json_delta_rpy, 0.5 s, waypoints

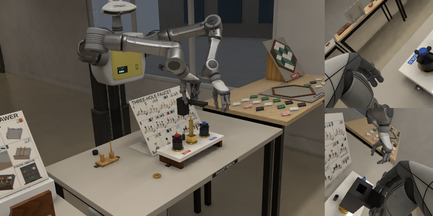R 695 -79 294, -2 0 -100, -4 100 0, 30, tips 15 28 134, 25 73 136, 8 73 135, -11 47 60. L 640 214 172, 0 0 -100, -97 26 0, 46, tips 14 -20 134, 26 -82 136, 7 -82 135, -11 -44 71. Base. Camera 1692 -1122 717, -72 63 -30, 67 74 -6

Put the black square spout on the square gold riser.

{"right": {"position": {"x": 34.3, "y": 47.8, "z": -14.3}, "rotation": {"roll": 0.1, "pitch": -0.5, "yaw": -0.2}, "grip": 0.14, "thumb": {"thumb_x": 4.0, "thumb_y": 40.0, "thumb_z": -17.2}, "index": {"index_x": -1.8, "index_y": -22.0, "index_z": -7.3}, "middle": {"middle_x": -1.5, "middle_y": -20.1, "middle_z": -8.1}, "ring": {"ring_x": 0.0, "ring_y": 0.1, "ring_z": 0.0}}, "left": {"position": {"x": -0.3, "y": 0.9, "z": 0.0}, "grip": 0.45, "thumb": {"thumb_x": 0.4, "thumb_y": 0.5, "thumb_z": 0.0}, "index": {"index_x": -0.1, "index_y": 0.4, "index_z": 0.0}, "middle": {"middle_x": 0.0, "middle_y": 0.1, "middle_z": 0.0}, "ring": {"ring_x": 0.0, "ring_y": 0.0, "ring_z": 0.1}}}
